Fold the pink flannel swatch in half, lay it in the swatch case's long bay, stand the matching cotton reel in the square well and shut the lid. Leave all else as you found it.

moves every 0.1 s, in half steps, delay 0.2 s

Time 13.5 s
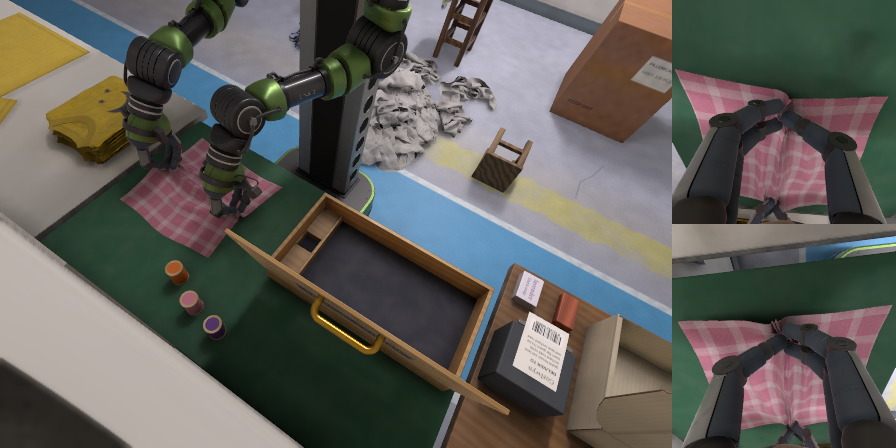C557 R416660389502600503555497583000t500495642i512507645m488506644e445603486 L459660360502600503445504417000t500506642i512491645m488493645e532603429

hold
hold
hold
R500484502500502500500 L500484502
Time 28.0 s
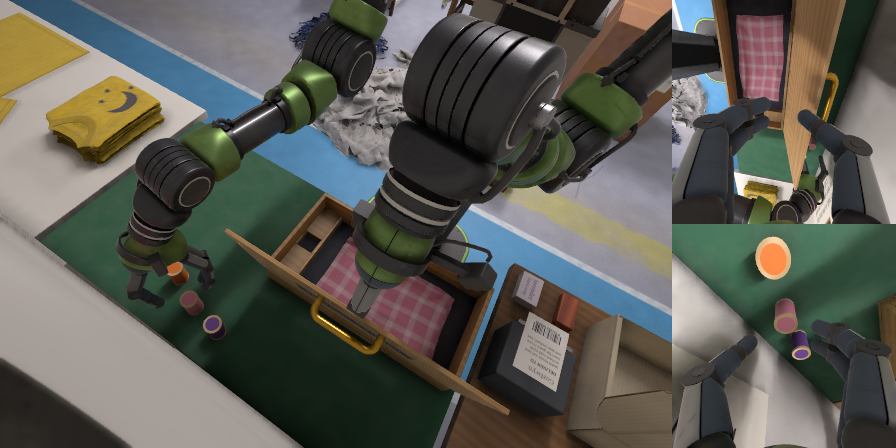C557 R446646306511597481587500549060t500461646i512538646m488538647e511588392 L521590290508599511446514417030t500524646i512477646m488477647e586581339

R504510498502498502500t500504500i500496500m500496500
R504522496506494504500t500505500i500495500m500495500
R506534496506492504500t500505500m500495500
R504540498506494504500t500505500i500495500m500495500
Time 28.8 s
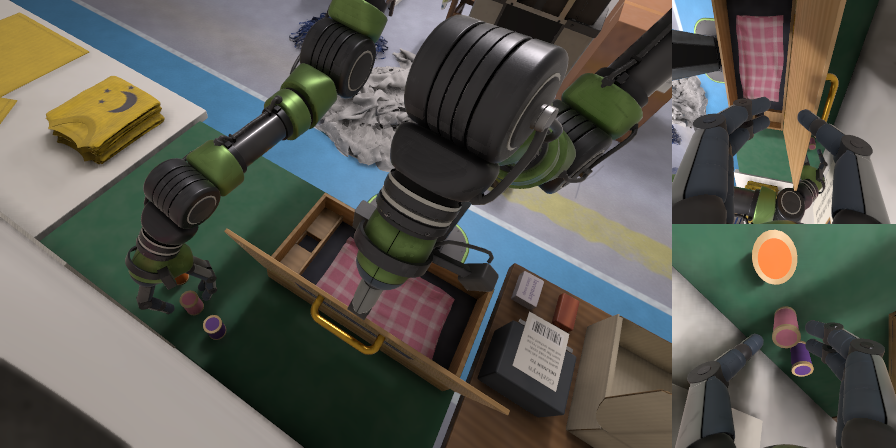C557 R446655305510598485585500553044t500469646i512530647m488530647e510586390 L521590290508599511446514417030t500524646i512477646m488477647e586581339

Rt500506500i500495500m500495500
Rt500506500i500495500m500495500
Rt500506500i500495500m500495500
Rt500506500i500495500m500495500
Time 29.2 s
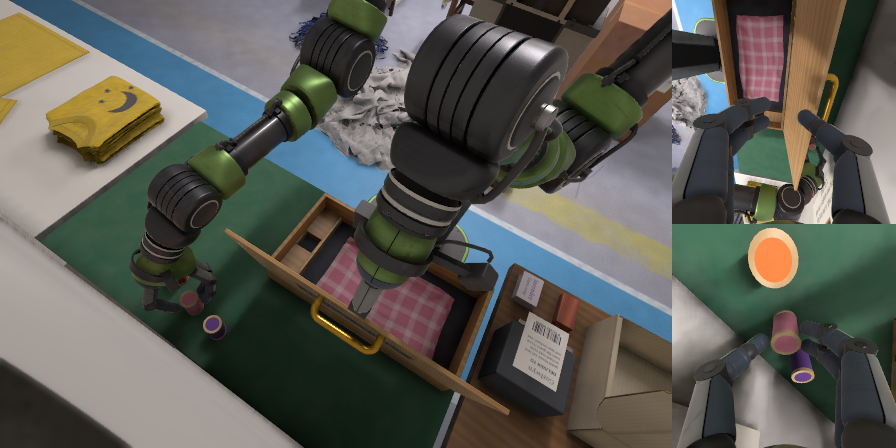C557 R446656305509598485585500553032t500476646i512525647m488525647e510586390 L521590290508599511446514417030t500524646i512477646m488477647e586581339

Rt500506500i500495500m500495500
Rt500500499i500500499m500495500
R502496500t500505498i500496499m500496499
Rt500510496i500492498m500493498
Rt500513496i500491498m500493497
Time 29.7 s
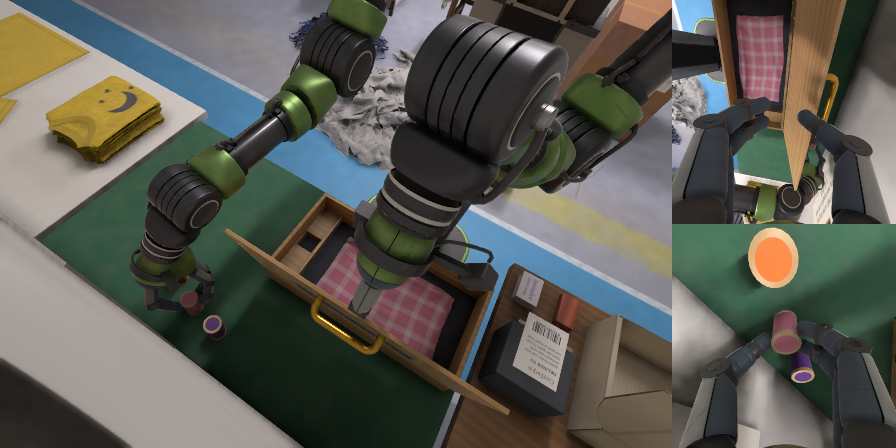C557 R446656305509598485585500553026t500479646i512522647m488521647e510586390 L521590290508599511446514417030t500524646i512477646m488477647e586581339

Rt500510497i500493498m500494498
hold
Ri500492498m500493498
Lt500521500i500512500m500513499
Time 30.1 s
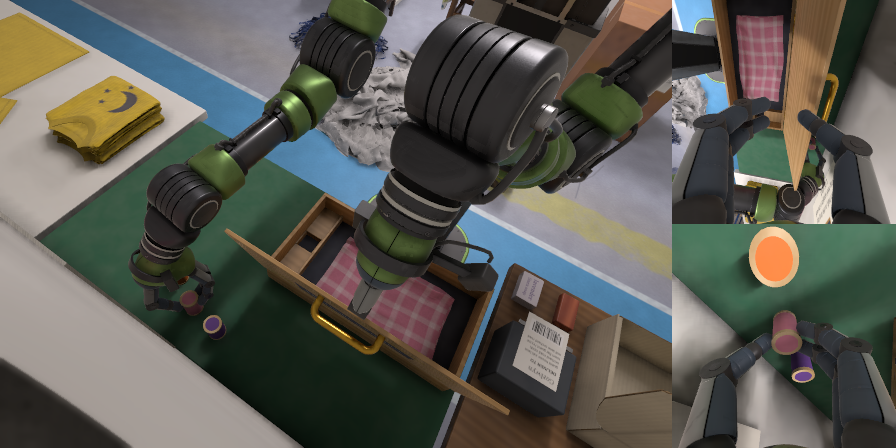C557 R446656305509598485585500553023t500481645i512522647m488521647e510586390 L521590290508599511446514417030t500524646i512477646m488477647e586581339

Lt500531501i500519493m500519493
Ri500491497m500493497 Lt500531501i500519493m500519493
Rt500510496 Lt500523499i500519491m500519491
Rm500492497 Lt500517499i500517490m500517490
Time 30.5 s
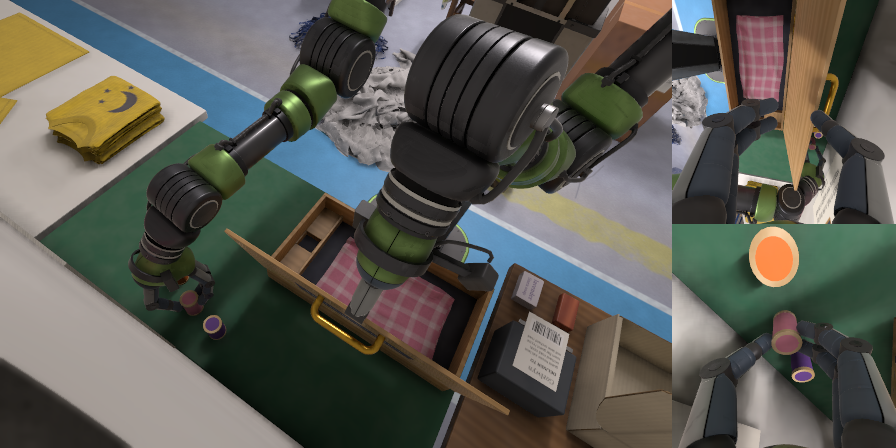C557 R446656305509598485585500553023t500481645i512522647m488521647e510586390 L521590290508599511446514417040t500550647i512492642m488493642e586581339

Li500516489m500516489
Lt500506499i500513490m500512490
Rt500510497 Li500509491m500508491
Ri500490497 Li500505492m500505492
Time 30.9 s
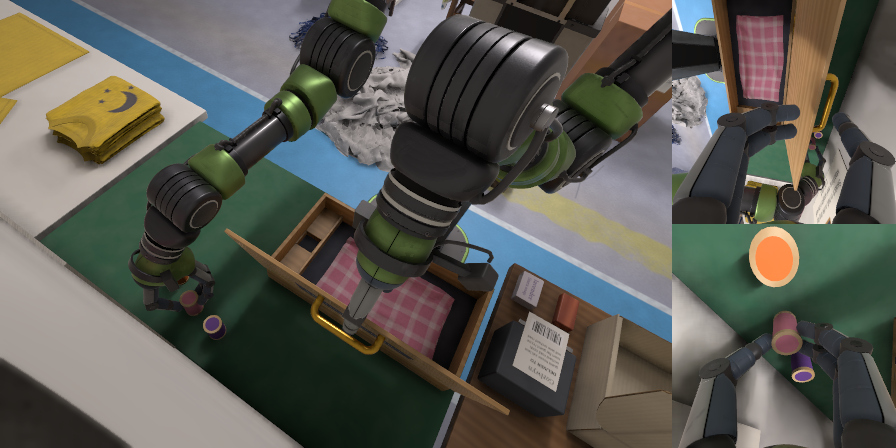C557 R446656305509598485585500553023t500481645i512522647m488521646e510586390 L521590290508599511446514417039t500566646i512510631m488511631e586581339

Rt500511497 Li500503493m500504493
Rm500491497 Li500502494m500503494
Rt500511496
Rt500512496
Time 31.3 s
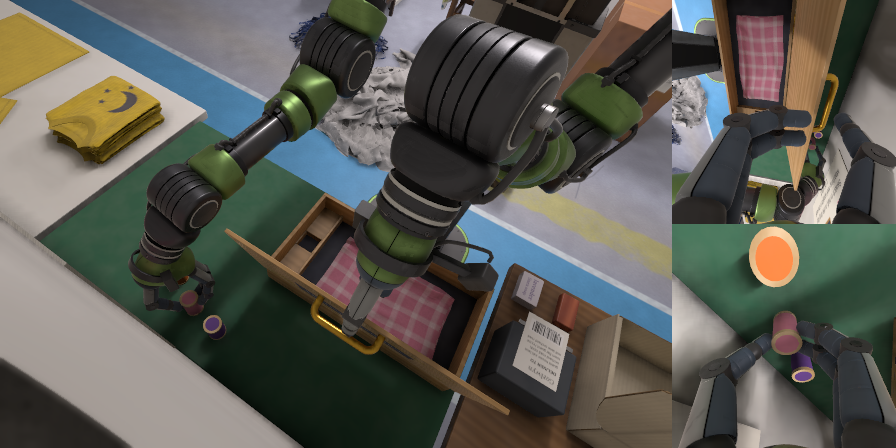C557 R446656305509598485585500553023t500481645i512522647m488521646e510586390 L521590290508599511446514417033t500566645i512516622m488516622e586581339

Ri500489497
Lm500500499
hold
L504498502
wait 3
R502486502
R502472502
R504446506
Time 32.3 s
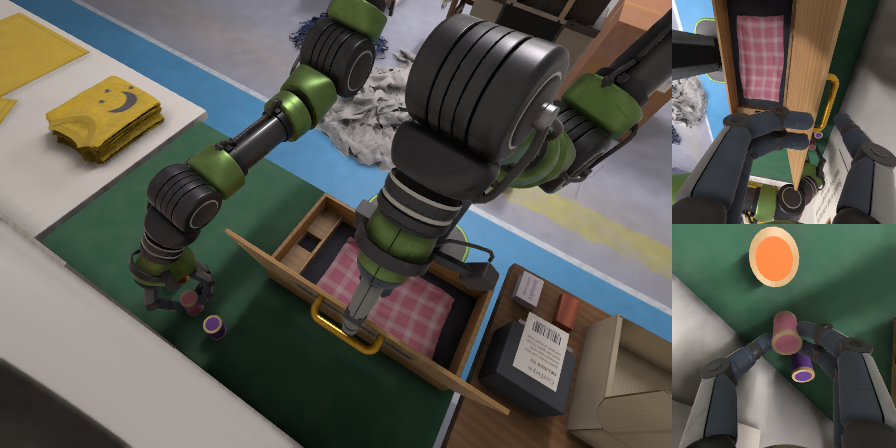C557 R446656305509598485585500553023t500481645i512522647m488520646e510586390 L521590290508599511446514417033t500566645i512517620m488517619e586581339

R510426512
R526420538
R545428564
R561446589
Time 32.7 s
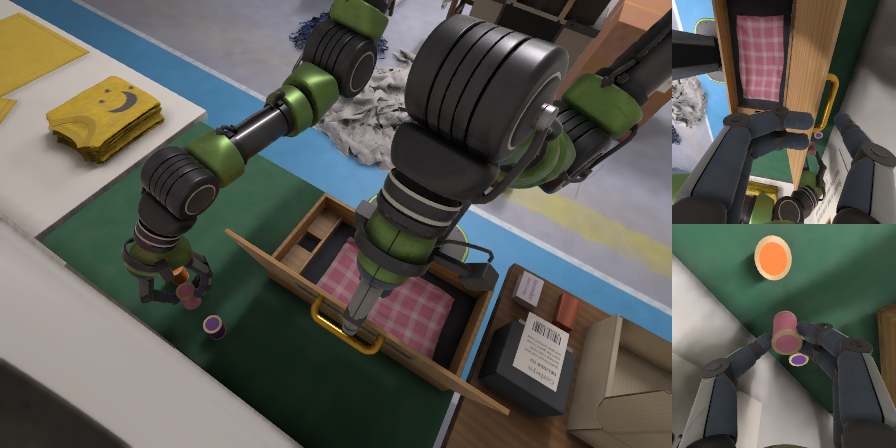C557 R448645307509598485585500553023t500481645i512522647m488520646e512589393 L521590290508599511446514417033t500566645i512517620m488517619e586581339

R569460603
R575472609
R579478605500498500500
R589484595500494500500 L502498500
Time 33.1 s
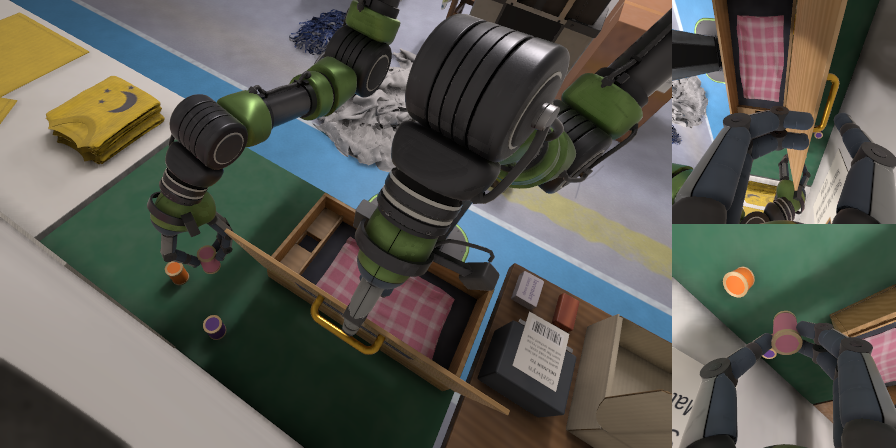C557 R459637324509598485585501553023t500481645i512522647m488520646e523598407 L521590291508599511446514417033t500566645i512517620m488517619e586581339

R597486583502488500500
R609490563502482498500
R614492543502476498500
R616496521500472498500
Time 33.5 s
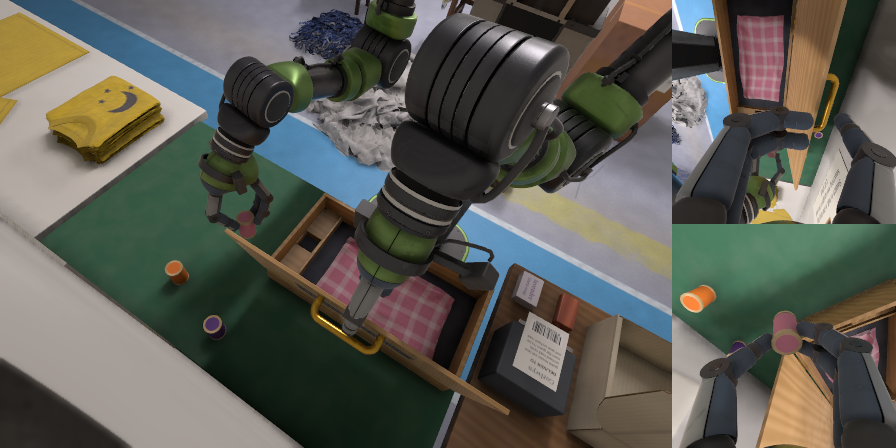C557 R475634339509598485582501558023t500481645i512522647m488520646e536602423 L521590290508599511446514417033t500566645i512517620m488517619e586581339

R612502507500472500500
R596512499500474500500
R576520497500480500500
R546524497500488498500
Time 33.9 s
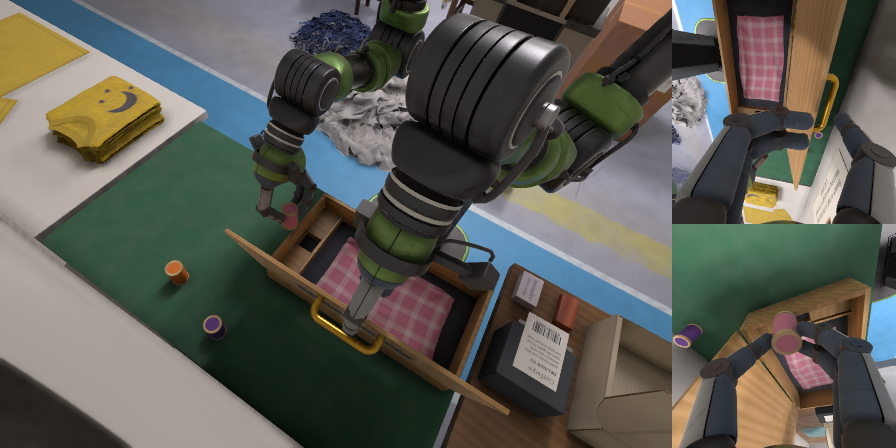C557 R494635341511599487571501570023t500481645i512522647m488520646e544603432 L521590290508599511446514417033t500566645i512517620m488517619e586581339

R522522500500494498500
hold
hold
hold
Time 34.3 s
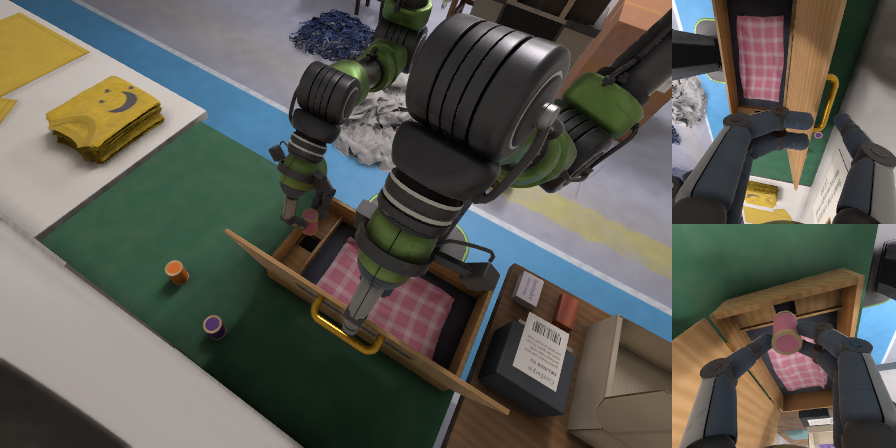C557 R500639341513598488567500574023t500481645i512522647m488520646e545603435 L521590290508599511446514417033t500566645i512517620m488517619e586581339

hold
R502508500
R500518500
R500532500
R500542500
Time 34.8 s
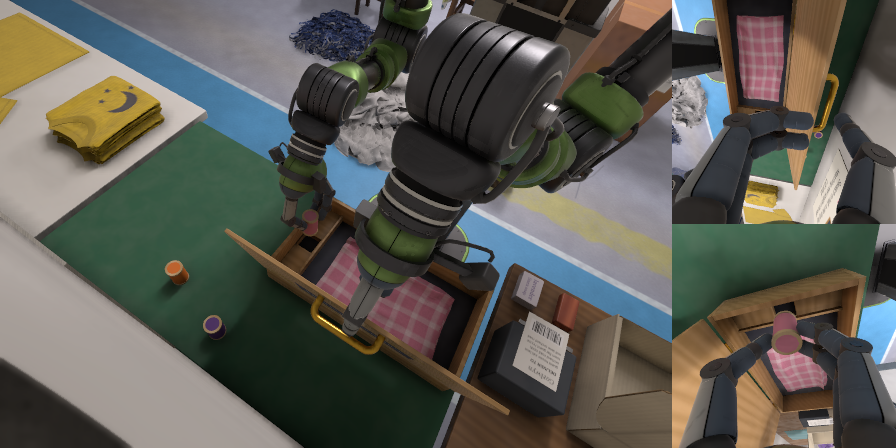C557 R500640341513598488567500574023t500481645i512522647m488520646e545603435 L521590290508599511446514417033t500566645i512517620m488517619e586581339

R500548500
R500550502i500488496
R502546502
R502538502
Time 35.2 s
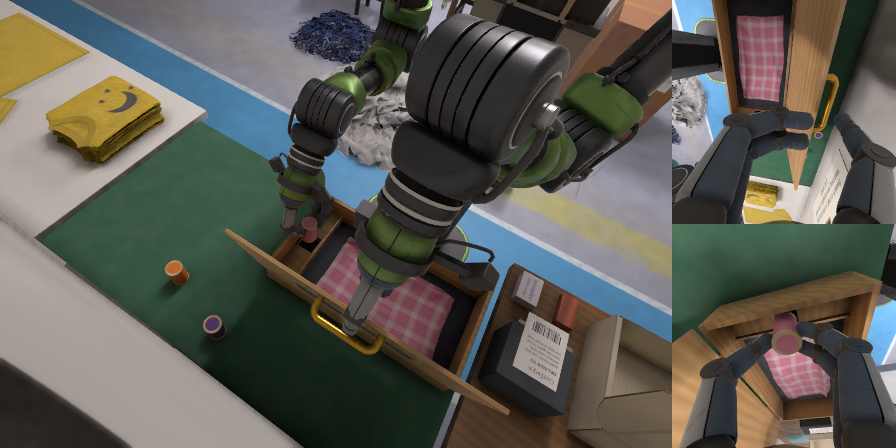C557 R500647341513598488567500574023t500481645i512522647m488520646e546603436 L521590290508599511446514417033t500566645i512517620m488517619e586581339

R502526502
R502516502
hold
R502502500
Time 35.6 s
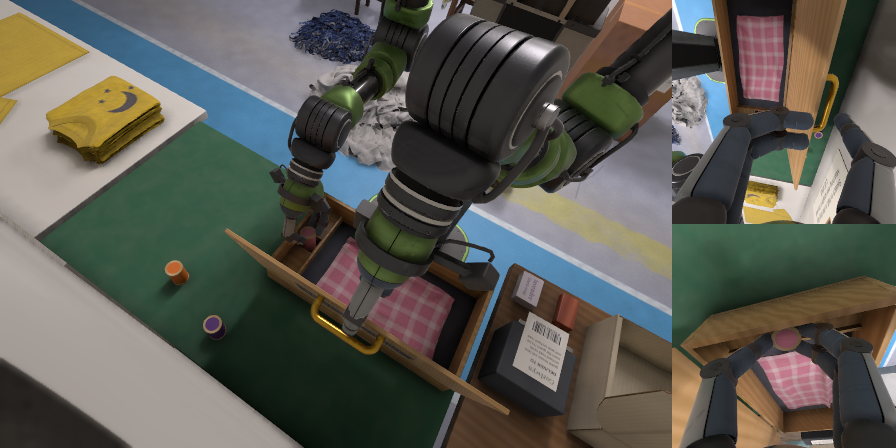C557 R500654341513598488567500574022t500481645i512522646m488519646e546603436 L521590290508599511446514417033t500566645i512517620m488517619e586581339

hold
Ri500487496m500494499
hold
Rt500509497i500490497m500495499
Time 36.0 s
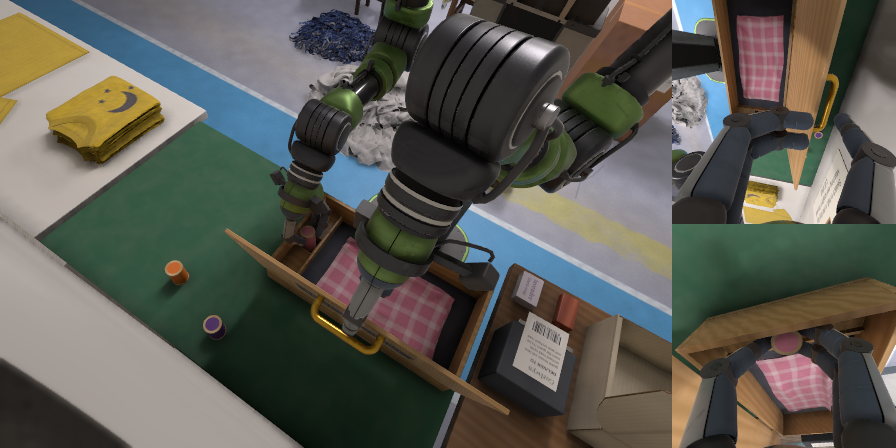C557 R500654341513598488567500574022t500481645i512522646m488519645e546603436 L521590290508599511446514417033t500566645i512517620m488517619e586581339

Rt500503499i500497499m500498499
Rt500499500i500501500m500501500
Rt500498500i500502500m500502500
Rt500497500i500503500m500503500
Rt500496500i500504500m500504500
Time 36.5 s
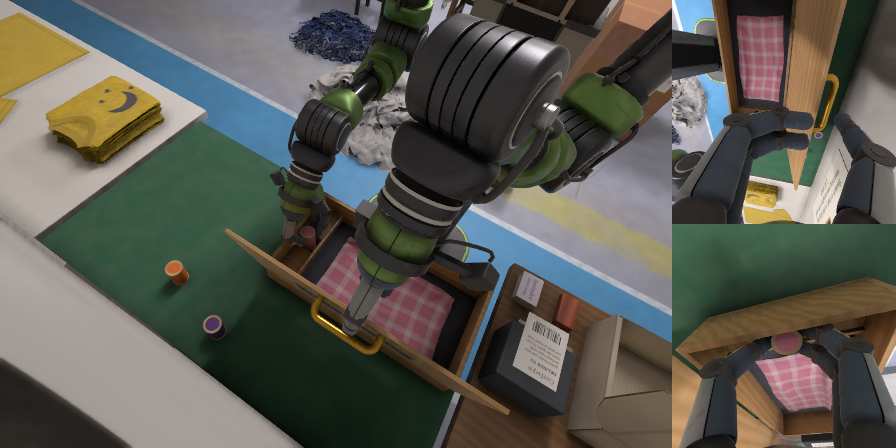C557 R500654341513598488567500574026t500479645i512524647m488520646e546603436 L521590290508599511446514417033t500566645i512517620m488517619e586581339

Rt500491500i500507500m500508500
Rt500493500i500504500
Ri500502500
Rt500498500
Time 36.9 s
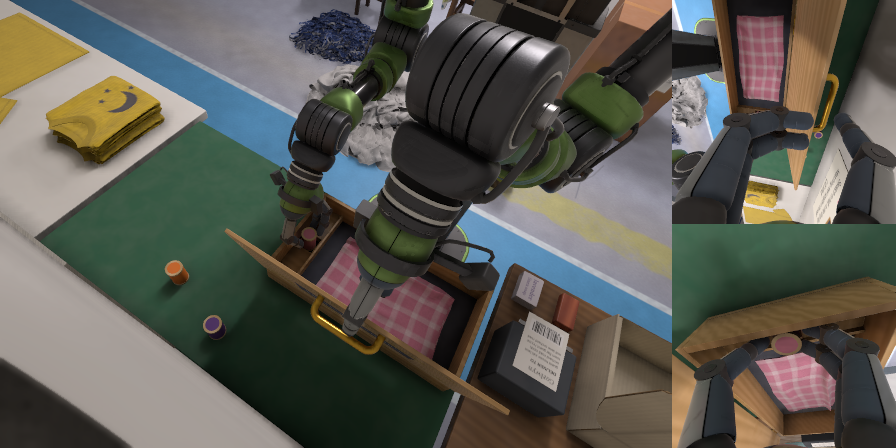C557 R500654341513598488567500574039t500472645i512529647m488526646e546603436 L521590290508599511446514417033t500566645i512517620m488517619e586581339

R502496502
R502486502 L504506504
R502472502 L506514506502500500500
R502450500 L508528508504498498500
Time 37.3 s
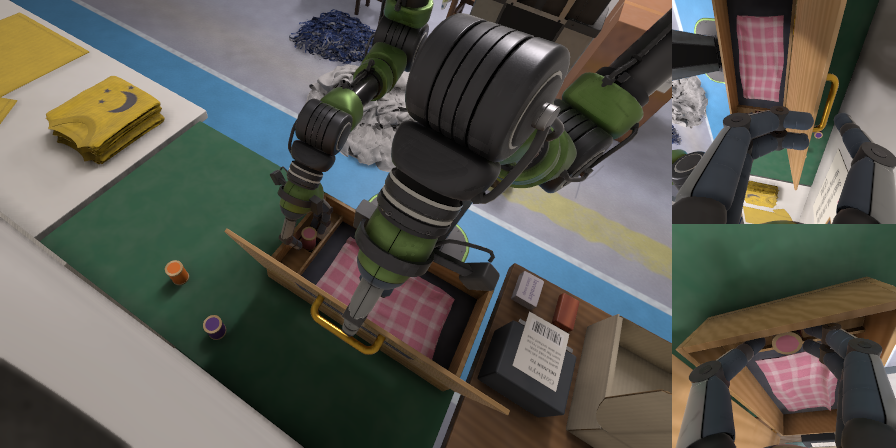C557 R500654341513598488567500574042t500470645i512530647m488529646e546603437 L521590290508599511446514417033t500566645i512517620m488517619e586581339

R500432504 L512538510504498498500
R488426522504506502500 L516538516504500498500
R475432548508512506500 L518530524504500498500
R459448576512520508500 L520522530
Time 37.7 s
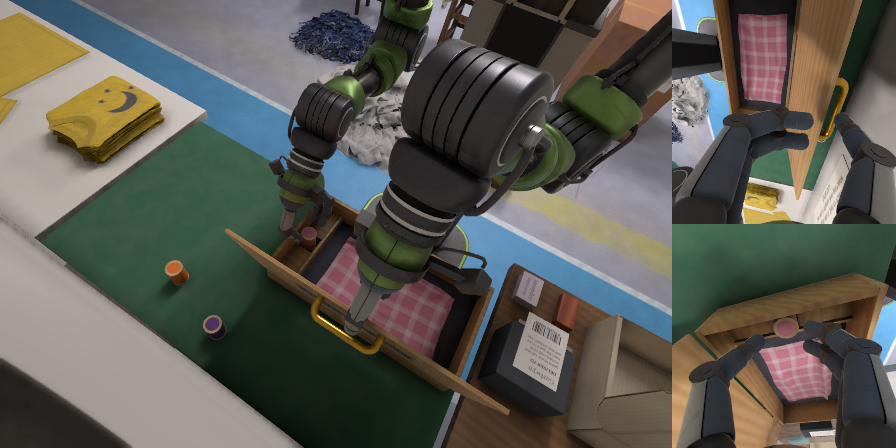C557 R499644342512599488568500574042t500470645i512530647m488529646e546603436 L523596292509599514447516417033t500566645i512517620m488517619e589583340

R449462597514526510500 L522516532500500500500
R441472607514528512500 L522516532496500502500
R441478607514528512500 L520516530
R451484589512524512500 L516518524496500502500t500500501
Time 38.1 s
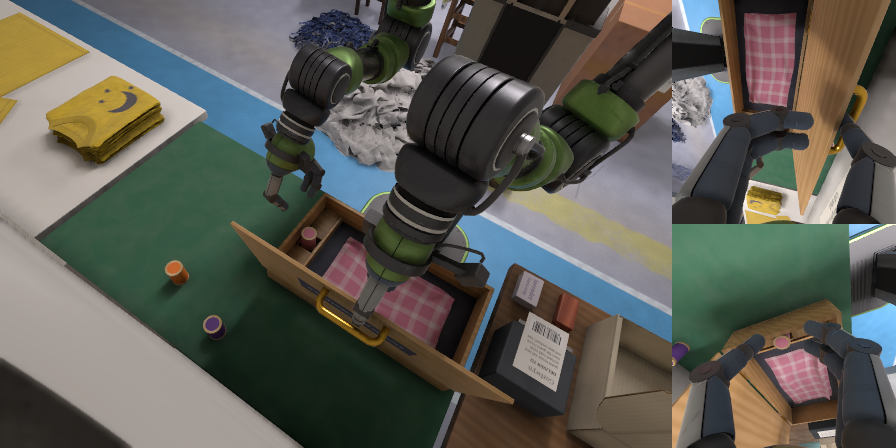C557 R490636357506600494577499563042t500470645i512530647m488529646e549603440 L526600297509599514447516417033t500567645i512517620m488517619e592587344

R467488564510518508500 L512514516
R482494534506510506500 L508508508498500502500
R492496514
Lt500499499
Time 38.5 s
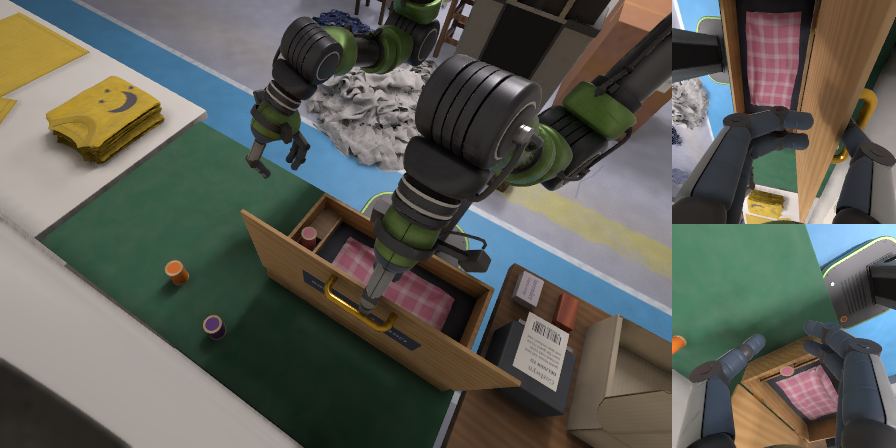C557 R483634370501600500584500554042t500470645i512530647m488529646e552602442 L528603300508599512447514417033t500567646i512517620m488517619e596590347

hold
Lt500499498
L504498504498500500500t500500499
L510502514492500504500t500501500
L520508530486500510500t500499501
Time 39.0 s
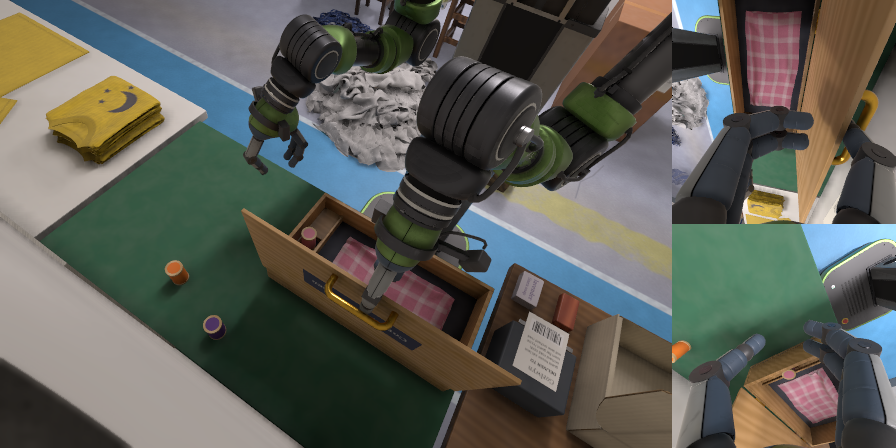C557 R482634370500600500585500553042t500470645i512530647m488529646e552602442 L528603300507599512447514417032t500566645i512517620m488517619e596590348

L533516550476500516500t500499501
L543522566468500522500t500499501
L549530571462502524500
L551536569460504526500t500501500
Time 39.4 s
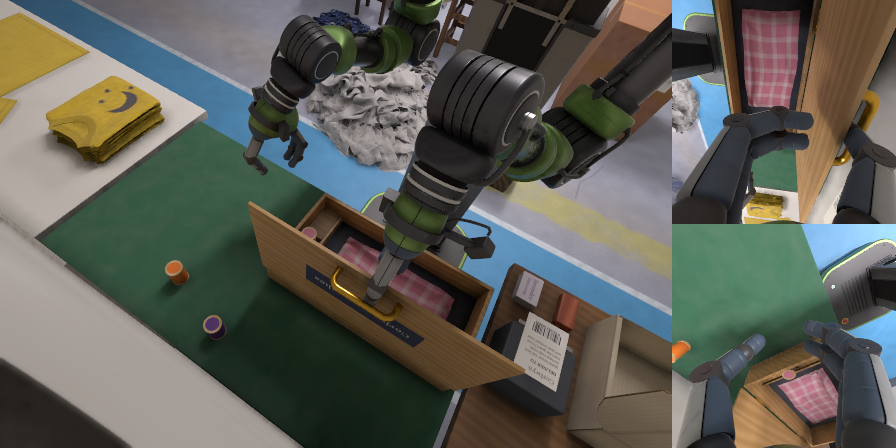C557 R482634370500600500585500553042t500470645i512530647m488529646e552602442 L531605306501600502446502416032t500566645i512517620m488517619e607597357

L551542565460506526500
L549548563462508526500
L547554561462510526500
L545558558464510526500
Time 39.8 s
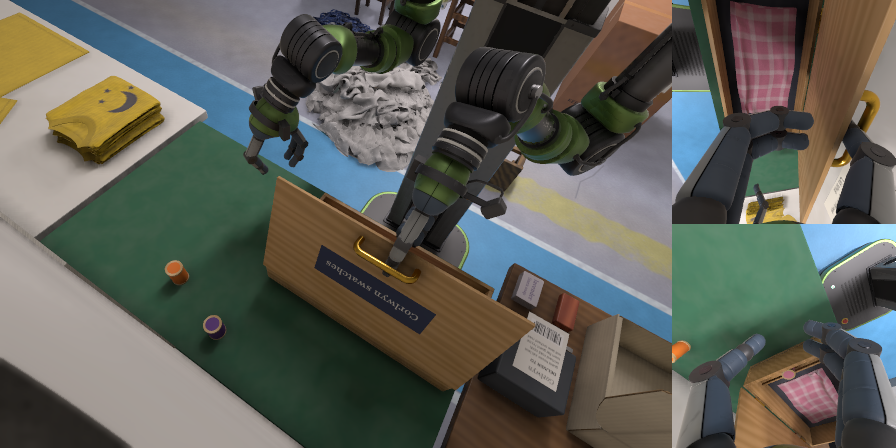C557 R483634370500600500585500553042t500470645i512530647m488529646e552602442 L539611317485596478446473420032t500566646i512517620m488517619e633603371

L545564556464510528500t500501500
L543572552464512528500t500502499
L541582552464514528500
L539590550466514528500t500503499
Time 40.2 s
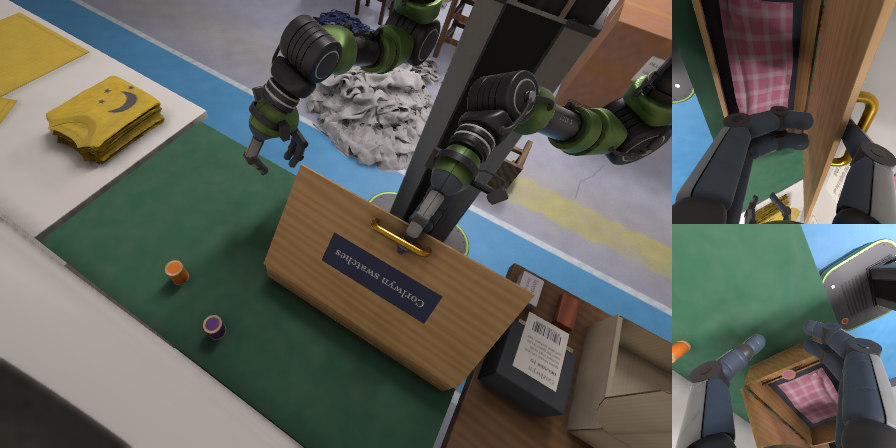C557 R483634370500600500585500553042t500470645i512530647m488529646e552602442 L547622327468585458449448432032t500566646i512517620m488517619e660600376

L533594546470512526500t500502499
L528590542474508524500t500501500
L522582536480506520500t500500501
L516570530484504514500t500499501
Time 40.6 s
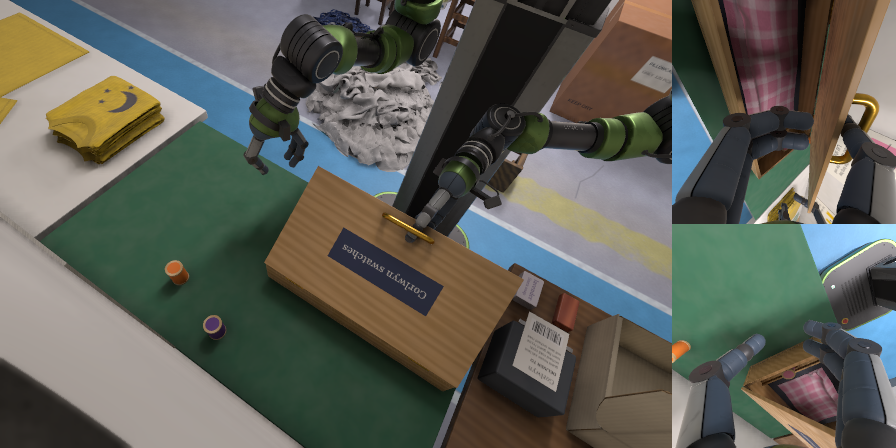C557 R483634370500600500585500553042t500470645i512530647m488529646e552602442 L553638335452569446454428448033t500567645i512517620m488517619e673596370

L512558522490502508500
L510548518t500502499
L508538514498500502500t500502499
L506530510t500502499
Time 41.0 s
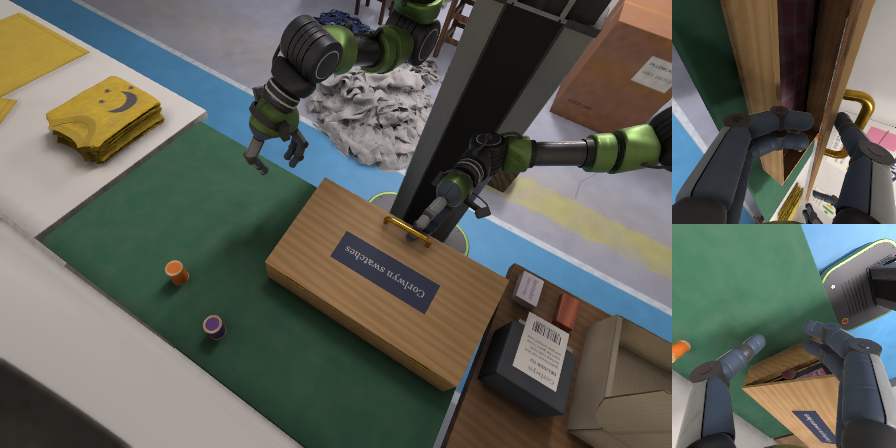C557 R483634370500600500585500553042t500470645i512530647m488529646e552602442 L556650340446560441459420457031t500565646i512517620m488517619e671597366

L504522506t500502499
L504518506t500503499
L502512504
L502510504
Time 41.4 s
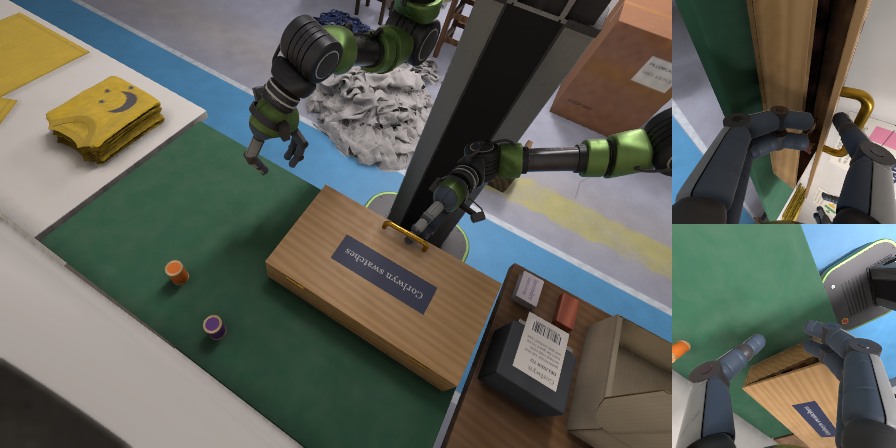C557 R483634370500600500585500553042t500470645i512530647m488529646e552602442 L557656341445559441460419457031t500565646i512517620m488517619e669597365

L500506502t500503499
L500506502t500503499
L500506502
L502506502
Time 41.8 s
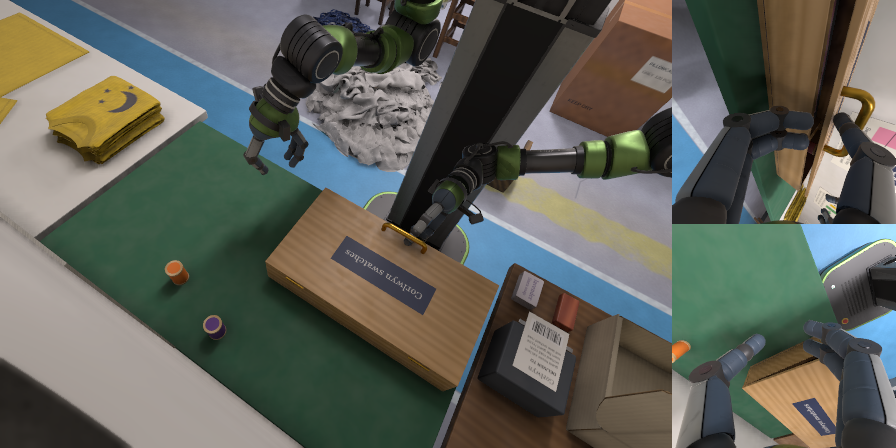C557 R483634370500600500585500553042t500470645i512530647m488529646e552602442 L557657342445559441460419457032t500566646i512517620m488517619e668597365

L502506502
L500506502
L500506502
L500506502t500501500
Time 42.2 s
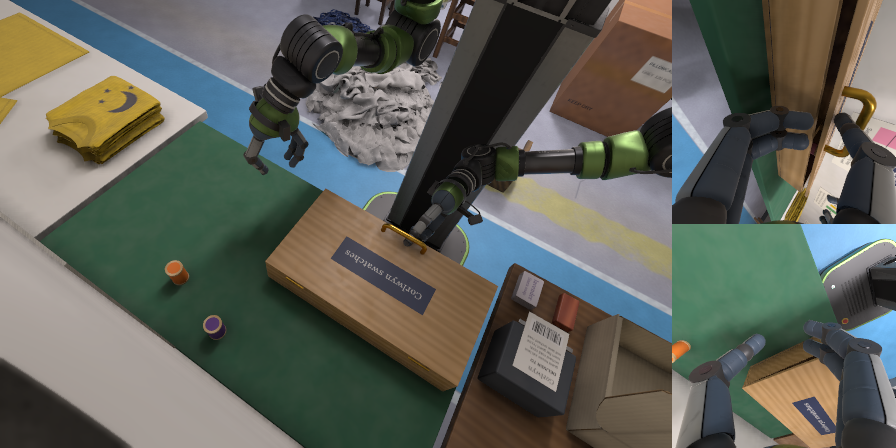C557 R483634370500600500585500553042t500470645i512530647m488529646e552602442 L557659342445559441460419457032t500566645i512517620m488517619e668598365

L502506502
L502506500
L500504500
L500504500t500503499
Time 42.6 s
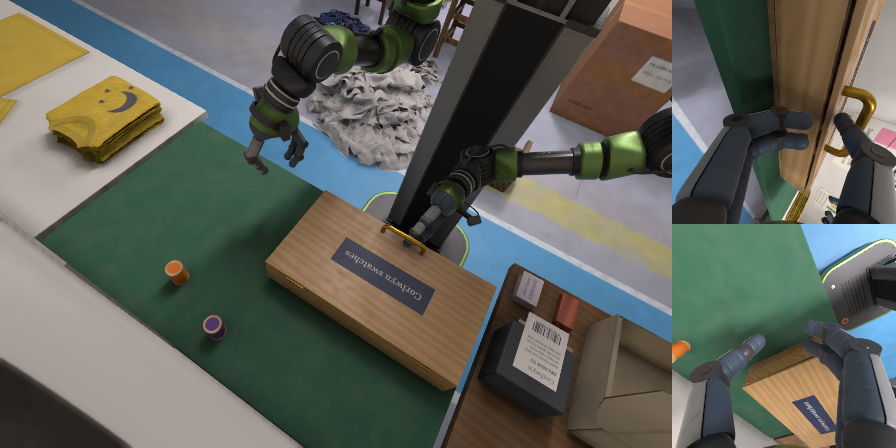C557 R483634370500600500585500553042t500470645i512530647m488529646e552602442 L557660342445559441460419457032t500566646i512517620m488517619e667598365

hold
Lt500503499
hold
hold
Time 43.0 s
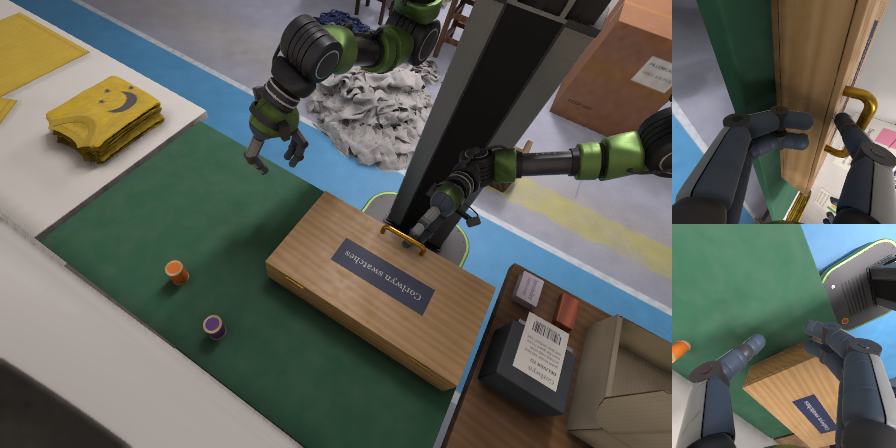C557 R483634370500600500585500553042t500470645i512530647m488529646e552602442 L557661342445559441460419457033t500567645i512517620m488517619e667598365

L504498506t500501500
L508498512
L514494522t500500501
L522490532t500499500
L528474544
